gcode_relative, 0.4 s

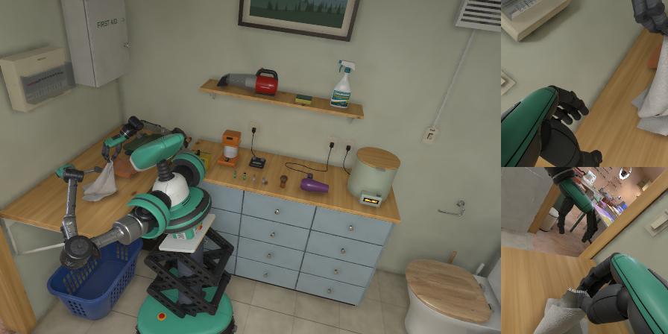R 434 -55 1095, 14 20 -97, 55 80 24, 0, tips 17 46 121, 20 58 126, 4 54 124, -12 51 122, -28 53 109. L 502 144 1068, 33 -23 -92, -74 55 -40, 55, tips 15 -12 124, 21 -82 125, 4 -82 125, -13 -82 122, -28 -84 109. Base. Camera -556 1168 2011, 19 -83 -52, -96 -28 10

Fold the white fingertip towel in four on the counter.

T2 G91 G1 X21.7 Y-10.5 Z-19.3 A2.4 B3.1 C-10.7 S55.3
